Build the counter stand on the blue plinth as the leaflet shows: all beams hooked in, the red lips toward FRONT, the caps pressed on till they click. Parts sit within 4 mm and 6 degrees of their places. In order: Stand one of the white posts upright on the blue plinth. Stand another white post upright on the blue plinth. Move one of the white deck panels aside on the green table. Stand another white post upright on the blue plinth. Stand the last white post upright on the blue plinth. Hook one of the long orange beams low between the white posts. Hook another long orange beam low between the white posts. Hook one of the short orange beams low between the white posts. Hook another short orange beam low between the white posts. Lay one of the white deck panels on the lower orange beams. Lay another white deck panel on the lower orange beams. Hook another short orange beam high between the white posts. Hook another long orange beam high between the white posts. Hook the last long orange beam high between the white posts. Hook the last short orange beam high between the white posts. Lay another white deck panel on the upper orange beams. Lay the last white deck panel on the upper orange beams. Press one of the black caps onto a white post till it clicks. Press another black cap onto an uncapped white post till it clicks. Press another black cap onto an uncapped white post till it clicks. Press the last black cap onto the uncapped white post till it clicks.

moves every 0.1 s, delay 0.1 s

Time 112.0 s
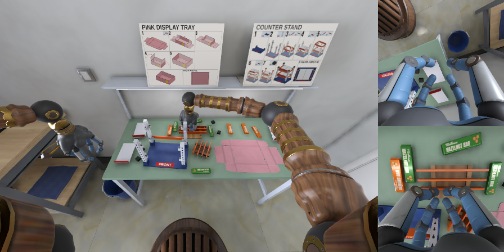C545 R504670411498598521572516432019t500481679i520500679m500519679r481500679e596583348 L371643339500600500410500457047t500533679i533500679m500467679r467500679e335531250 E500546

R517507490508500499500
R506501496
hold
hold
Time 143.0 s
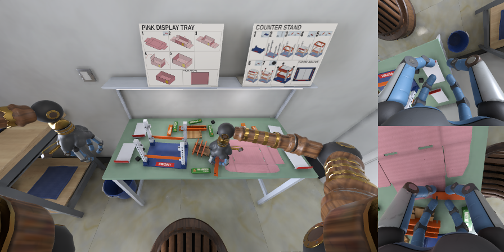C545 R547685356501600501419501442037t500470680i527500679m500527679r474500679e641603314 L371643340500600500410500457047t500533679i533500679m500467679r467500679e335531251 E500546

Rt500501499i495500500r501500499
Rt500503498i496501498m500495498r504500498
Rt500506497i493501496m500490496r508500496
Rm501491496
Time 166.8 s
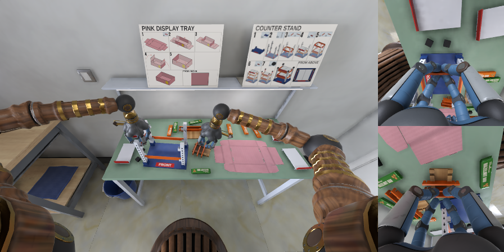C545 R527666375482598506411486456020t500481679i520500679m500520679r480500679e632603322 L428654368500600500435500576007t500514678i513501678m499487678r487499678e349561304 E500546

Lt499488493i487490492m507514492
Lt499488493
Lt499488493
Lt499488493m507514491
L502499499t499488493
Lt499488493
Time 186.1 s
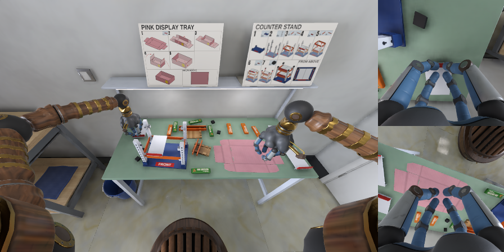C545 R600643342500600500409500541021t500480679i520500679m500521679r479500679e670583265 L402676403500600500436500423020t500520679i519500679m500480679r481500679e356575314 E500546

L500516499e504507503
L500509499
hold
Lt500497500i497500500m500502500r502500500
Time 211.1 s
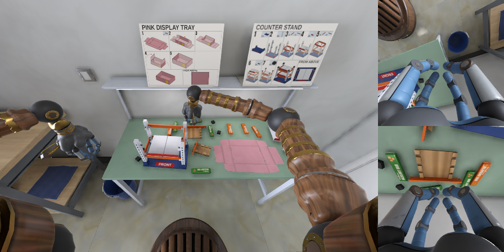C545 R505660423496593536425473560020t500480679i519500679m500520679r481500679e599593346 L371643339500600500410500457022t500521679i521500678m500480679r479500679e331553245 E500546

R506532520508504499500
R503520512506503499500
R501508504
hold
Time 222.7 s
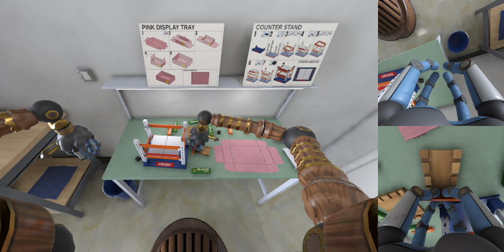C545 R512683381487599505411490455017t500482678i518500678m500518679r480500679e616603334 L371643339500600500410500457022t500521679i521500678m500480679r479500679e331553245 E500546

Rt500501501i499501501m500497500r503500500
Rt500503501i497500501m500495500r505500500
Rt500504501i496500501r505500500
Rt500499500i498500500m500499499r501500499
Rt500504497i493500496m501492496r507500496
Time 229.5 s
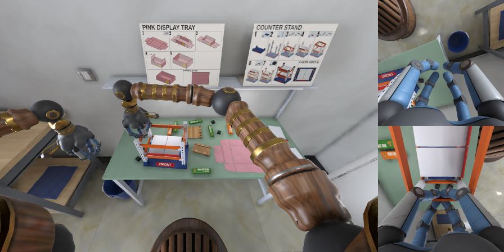C545 R434637368500600501425501434011t500485677i514498677m498515678r485502678e537570352 L372643339500600500410500457022t500521679i521500678m500480679r479500679e331552245 E500546

Rt500497500i503501500m501503500r497499500
Rr498499499
hold
R502492498t500502500i499500500m500499500r502500500
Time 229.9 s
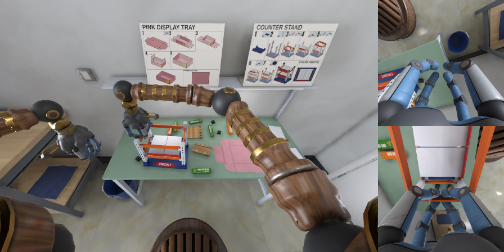C545 R434638368500600501425501434016t500482678i517499677m499518678r482501677e538570352 L372643339500600500410500457022t500521679i521500678m500480679r479500679e331552245 E500546

R502479499t500501500i500501500m501500500r501500501
R514474498501503500500i501501500r500500501e510485503
R534478496501507500500t500499500e531489506
R552485495500510501500t500498501i502500501m500501500r499499500e549496507
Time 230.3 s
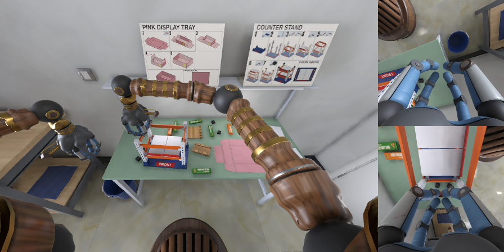C545 R438630367500600502423502436015t500483678i517500677m499518678r483501678e545565354 L372643339500600500410500457022t500521679i521500678m500480679r479500679e332552245 E500546

R562491495500511501500r498499501e558499505
R566495495500512500500e560502502
R566497495500513500500i501500501m500501501e560504498
R565499495500513500500i501500501e560503494
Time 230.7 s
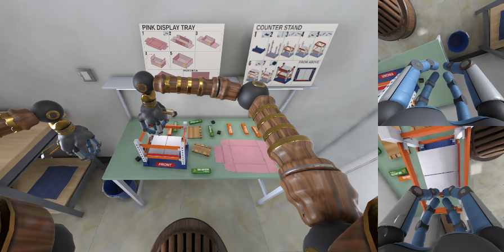C545 R464627366499600504413501451018t500481678i518500678m499519678r481500679e572566355 L372643339500600500410500457022t500521679i521500678m500480679r479500679e331553245 E500546

R565501496499512500500t500499500e560504490
R566502498499512500500e559504486
R566504500499513500500e558505483
R566506502499513500500e556508479 Le500504504
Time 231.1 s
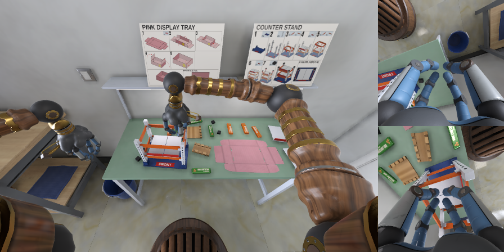C545 R492627366498600505405500468020t500481678i519500679m499519679r481500679e600567349 L371643339500600500410500457022t500521679i521500678m500480679r479500679e331553245 E500546

R566507504499513500500e555511475
R565509505499513500500e553508472
R564512505499513499500e550508470
R563512507499513499500e544510469
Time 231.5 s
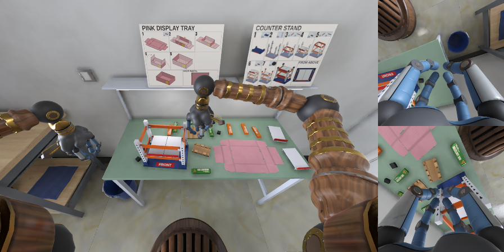C545 R520631368498600505401499487020t500480678i519500679m499519679r481500679e625571336 L371643339500600500410500457022t500521679i521500678m500480679r479500679e331553245 E500546

R563513509499513500500e541510467
R563514509499512500500e538509466
R562514509499512500500e534509466
R562514510500513500500e530509466
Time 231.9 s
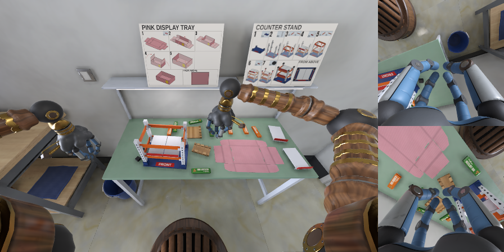C545 R548637373498600503400498507020t500480678i519500679m499519679r481500679e643575320 L371643339500600500410500457022t500521679i521500678m500480679r479500679e330553245 E500546

R562516510500513499500e527508467
R562516510500513499500e523507469
R561515511500513500500e520507470
R561515511500512500500e517507472
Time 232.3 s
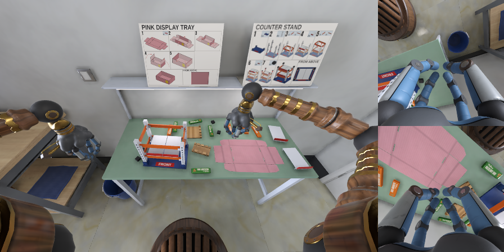C545 R575644378499600503404498526020t500480678i519500679m499519679r481500679e655579305 L371643339500600500410500457022t500521679i521500678m500480679r479500679e330553245 E500546

R561516511500512499500e515507474
R561517511499513499500e511508479
R561516511499513499500e509508481
R561516511500513499500e507506484
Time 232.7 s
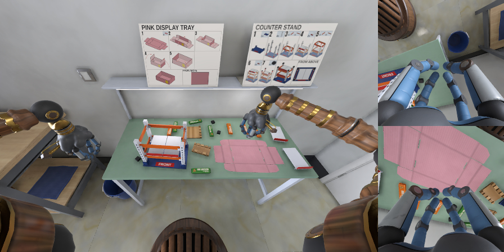C545 R601652384499600501410498544020t500480678i519500679m499519679r481500679e660583295 L371643339500600500410500457022t500521679i521500678m500480679r479500679e330553245 E500546

R561516511501513499500e506505486
R560516511501512499500e504505490
R560516511500512499500e501507495
R560516512500513499500e499506499
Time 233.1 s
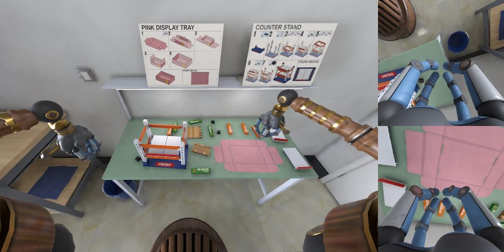C545 R628659389499600501420499561020t500480678i519500679m499519679r481500679e662585290 L371643339500600500410500457022t500521679i521500678m500480679r479500679e330553245 E500546

R560516512500513499500e498504502
R559515512500513499500e496504506
R558515512501512499500e494506511
R551513510501511499500e493505514
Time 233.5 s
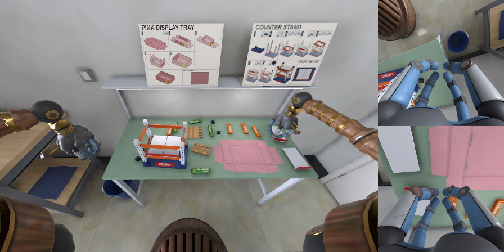C545 R655667395499600500434500575020t500480678i519500679m499519679r481500679e661587291 L371643339500600500410499457022t500521679i521500678m500480679r479500679e330553245 E500546

R540511508501509498500e493503514
R526506505501505498500e495500511
R510501503e497500506
hold
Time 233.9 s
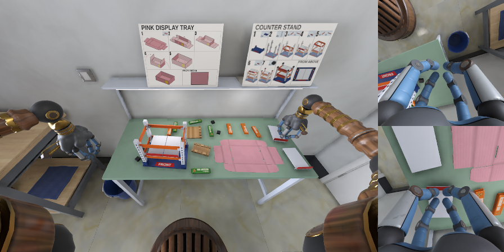C545 R670671398499600500442500582020t500480678i519500679m499519679r481500679e659588295 L371643339499600500410499457022t500521679i521500678m500480679r479500679e330553245 E500546

hold
hold
hold
R500499499500501500500
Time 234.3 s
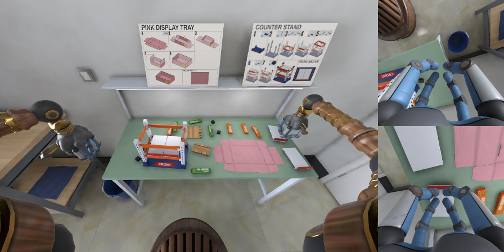C545 R670671398500600500442500582020t500480678i519500679m499519679r481500679e659588295 L371643339500600500410499457022t500521679i521500678m500480679r479500679e330553245 E500546

R499499499
R499499500500500500500
hold
hold
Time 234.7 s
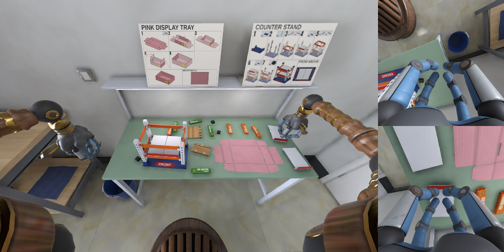C545 R670671399500600500443500582020t500480678i519500679m499519679r481500679e659588295 L371643339500600500410499457022t500521679i521500678m500480679r479500679e330553245 E500546

hold
R499506495500499500500
R498513492500498500500
R499516494500498500500
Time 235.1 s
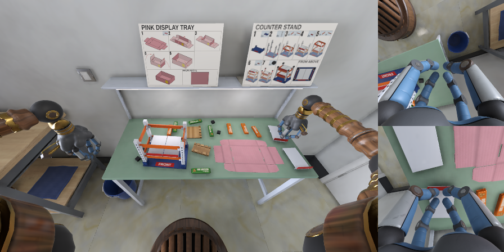C545 R670674397500600500442500581020t500480678i519500679m499519679r481500679e659590294 L371643339500600500410499457022t500521679i521500678m500480679r479500679e330553245 E500546

R499516498
R499517500
R499516500
R500509499
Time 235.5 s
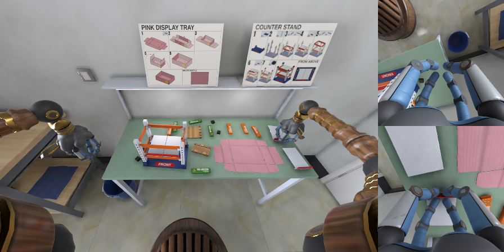C545 R670681397500600500441500581020t500480678i519500679m499519679r481500679e658594294 L371643339500600500410499457022t500521679i521500678m500480679r479500679e330553245 E500546

hold
hold
Rt500502501i497500500m501498501r502500501
Rt500504500i495500500m501496500r504500500
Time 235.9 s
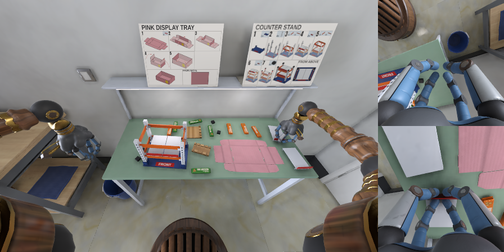C545 R670682397500600500441500581018t500481679i519500679m500518679r481500679e658594294 L371643339500600500410499457022t500521679i521500678m500480679r479500679e330553245 E500546

Rt500505500i494500500m500495500r505500500
Rt500500499i499500500m500495500r506500500
Ri501500499m500495500r505500500
Rm501500500r505500500
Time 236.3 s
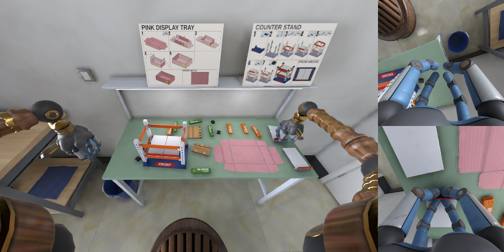C545 R670681397500600500441500581012t500482679i517499680m500513679r487500679e658594294 L371643339500600500410499457022t500521679i521500678m500480679r479500679e330553245 E500546

Rt500506498i490501496m500495497r505500497
Rt500511496i483501493m499489493r510500493
Rt500514494i479501489m499482489r515500490
Rr516500490
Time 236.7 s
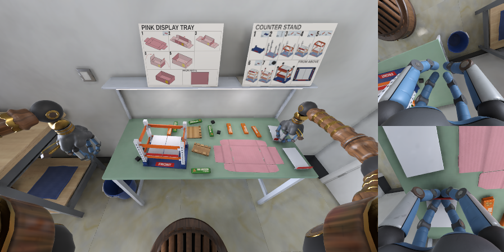C545 R670682397500600500441500581006t500486678i513498678m500512678r488500678e658594294 L371643339500600500410499457022t500521679i521500678m500480679r479500679e330553245 E500546

Rt500510494i484502490m501483489
Rr516499490
Rm501484490
R498498499i485503491
R492488499e502491500
R483477500
R467473501501499500500
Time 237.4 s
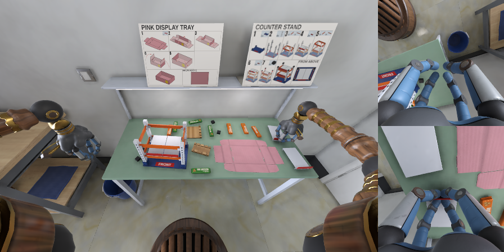C545 R667679397500600500441500581006t500486678i512498678m500512678r488500678e659591293 L371643339499600500410499457022t500521679i521500678m500480679r479500679e330553245 E500546

R450475502501498501500
R442478502500498501500e498494506
R441480503500498501500i485505491m502484490e496493511
R440481503e494494514
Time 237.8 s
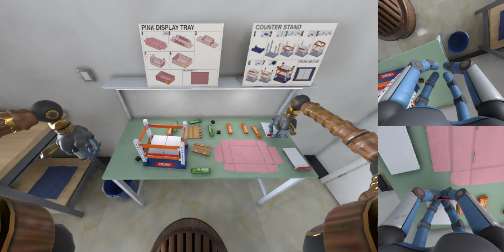C545 R646669398500600501439499579006t500486678i512498678m500512678r488501678e659589294 L371643339500600500410499457022t500521679i521500678m500480679r479500679e330553245 E500546

R440481503500499502500e492496517
R440481503500498502500e491496518
R440482503e488497522
R440482502500498501500e487497522
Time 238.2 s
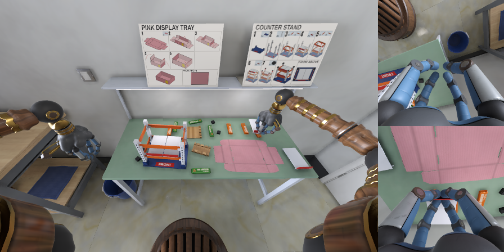C545 R619661399499600502437498578006t500486678i512499678m500512678r488501678e656586301 L371643339500600500410499457022t500521679i521500678m500480679r479500679e330553245 E500546

R440482503501498501500e485496524
R440482503501498501500i486506491r517498489e483495526
R441482502e480495529
R441483502500498502500e479496528
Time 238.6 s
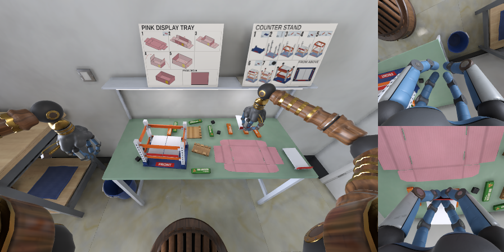C545 R593653400499600503435497576006t500486678i512499678m500512678r489501678e649584312 L371643339500600500410499457022t500521679i521500678m500480679r479500679e330553245 E500546

R441483502501498502500e477494529
R441482502e474494530
R441482502501498501500e471494531
R440483502e469494530
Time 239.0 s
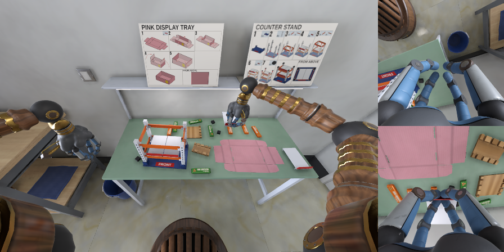C545 R566646401497600503434496575006t500486677i513499678m500512678r489501678e638581324 L371643339500600500410499457022t500521679i521500678m500480679r479500679e330553245 E500546

R441483501501498502500t499509495i486507492m503484490e466495530
R441482500501498502500e466492528
R441483500e464492527
R441483499501498501500e460493527
